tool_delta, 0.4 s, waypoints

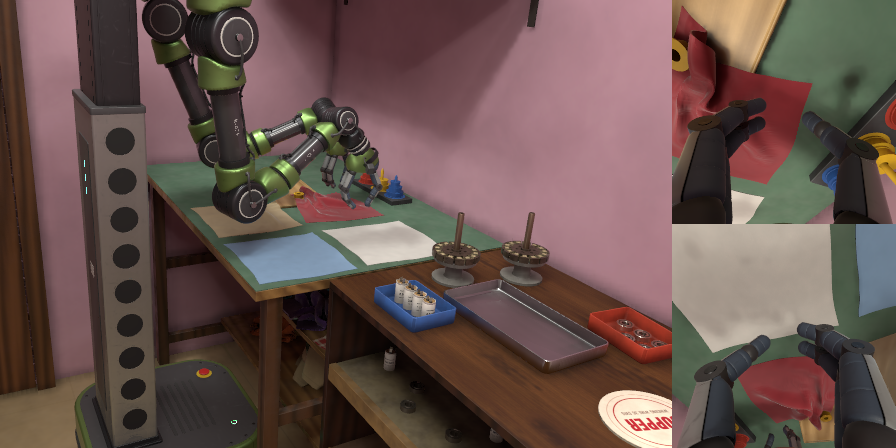R 99 557 1686, 0 100 0, -95 0 -32, 30, tips 0 -24 145, 12 23 146, -12 23 147. L 39 590 1989, 0 100 1, 66 0 75, 40, tips 0 29 145, 12 -28 146, -12 -28 146. Base. Camera 1445, 2 35 94, 100 -6 0

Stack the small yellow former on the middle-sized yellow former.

R500500500500500500499t500500500i500500500m500500500 L499499517500500500499t500500500i500500500m500500500 B500500500
